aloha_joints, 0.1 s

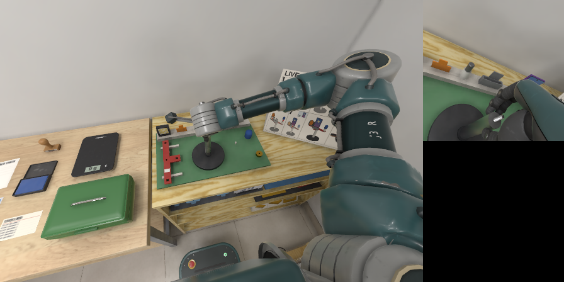R joints 98 39 -112 122 50 -83 112, 499 -90 157, 1 2 -100, 93 -36 0, 18, tips 15 31 124, 23 64 125, 6 64 124, -10 43 56, -22 42 51. Torso joints 800. Base. Head -13 53. Camera 125 -21 633, 58 -13 -80, -22 -97 0
[1.708, 0.684, -1.954, 2.135, 0.866, -1.457, 1.956, 0.19, 0.015, 0.031, 0.124, 0.023, 0.064, 0.125, 0.006, 0.064, 0.124, -0.010, 0.043, 0.056, -0.022, 0.042, 0.051, 0.800, 0.000, 0.000, 0.000, -0.226, 0.926]

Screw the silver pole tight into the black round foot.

[1.677, 0.532, -1.881, 1.998, 1.080, -1.757, 2.356, 0.04, 0.017, 0.043, 0.121, 0.022, 0.060, 0.124, 0.006, 0.058, 0.123, -0.011, 0.042, 0.056, -0.022, 0.042, 0.051, 0.792, 0.000, 0.000, 0.000, -0.225, 0.926]
